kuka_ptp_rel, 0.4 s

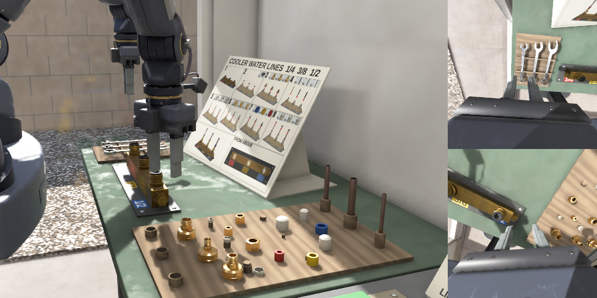R joints -23 45 6 111 -36 40 26, 386 -25 875, 0 0 -100, 54 -84 0, 43. L joints 27 24 -10 89 -14 56 -29, 409 492 950, 0 0 -100, 0 -100 0, 24. Torso joints 529. Base. Camera 195 -843 1131, 34 91 -26, 94 -35 1

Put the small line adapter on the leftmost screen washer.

R: PTP_REL {A1 14.45, A2 -6.87, A3 0.96, A4 5.23, A5 -4.12, A6 -1.48, A7 -22.43}
L: PTP_REL {A1 0.06, A2 0.04, A3 0.01, A4 -0.05, A5 0.04, A6 0.01, A7 -0.07}
